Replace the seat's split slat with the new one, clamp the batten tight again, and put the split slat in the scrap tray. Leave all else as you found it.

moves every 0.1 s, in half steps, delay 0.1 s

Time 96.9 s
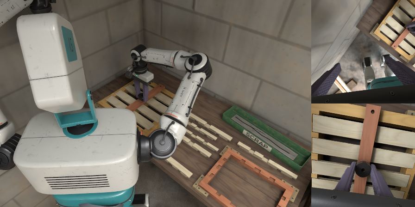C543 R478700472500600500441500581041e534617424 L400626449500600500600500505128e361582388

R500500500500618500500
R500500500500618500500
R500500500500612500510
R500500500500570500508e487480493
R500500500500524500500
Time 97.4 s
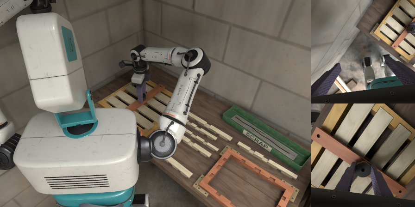C543 R478700472500600500541500591041e531611422 L400626449500600500600500505128e361582388

hold
hold
hold
hold
hold
R500500500500454500500
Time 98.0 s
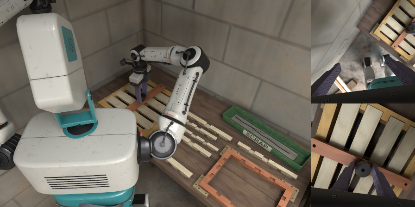C543 R478700472500600500545500589049e531611422 L400626449500600500600500505128e361582388

R500500500500408500500
R500500500500390500500
R500500500500390500500
R500500500500390500500
R501500502500390500500
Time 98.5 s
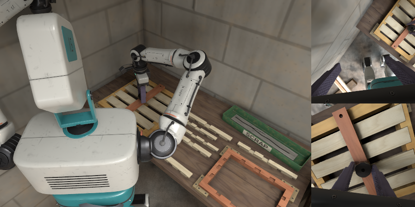C543 R478700471500600500452500588049e535617424 L400626449500600500600500505128e361582388

R500500500500390500500e506514503
R500500500500390500500
R500500500502390499500
R500500500500390500500
R500500500500390500500
